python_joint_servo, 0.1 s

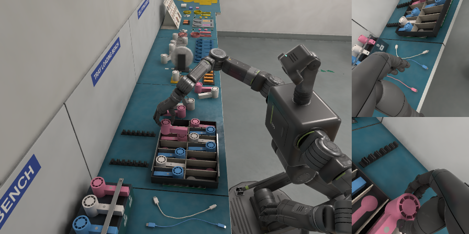R joints 113 44 -100 99 71 -64 58, 591 -175 925, -1 5 -100, 100 6 -1, 43, tips 16 17 124, 24 74 125, 6 75 125, -10 42 56, -22 42 51. L joints 114 107 -70 112 125 -95 -36, 277 440 1030, 0 0 -100, -62 78 0, 96, tips 15 12 123, 21 -106 124, 4 -106 125, -13 -107 122, -28 -104 102. Torso joints 196. Base. Camera 633 759 1736, -8 -77 -64, -100 10 0
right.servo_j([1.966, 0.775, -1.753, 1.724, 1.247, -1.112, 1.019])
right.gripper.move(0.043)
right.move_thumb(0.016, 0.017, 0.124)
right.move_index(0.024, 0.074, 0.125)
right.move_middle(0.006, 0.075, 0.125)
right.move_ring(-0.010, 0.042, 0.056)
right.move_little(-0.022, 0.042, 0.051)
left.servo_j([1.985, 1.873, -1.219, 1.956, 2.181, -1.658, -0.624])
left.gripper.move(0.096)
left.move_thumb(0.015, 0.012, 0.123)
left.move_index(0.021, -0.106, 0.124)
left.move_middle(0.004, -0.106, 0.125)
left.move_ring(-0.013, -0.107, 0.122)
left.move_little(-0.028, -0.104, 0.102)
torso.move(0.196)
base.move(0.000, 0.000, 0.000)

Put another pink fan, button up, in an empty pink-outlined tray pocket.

right.servo_j([1.934, 0.644, -1.751, 1.667, 1.213, -1.093, 1.077])
right.gripper.move(0.028)
right.move_thumb(0.017, 0.044, 0.117)
right.move_index(0.023, 0.061, 0.122)
right.move_middle(0.006, 0.061, 0.121)
right.move_ring(-0.010, 0.041, 0.057)
right.move_little(-0.021, 0.041, 0.051)
left.servo_j([1.986, 1.872, -1.216, 1.956, 2.183, -1.661, -0.622])
torso.move(0.195)
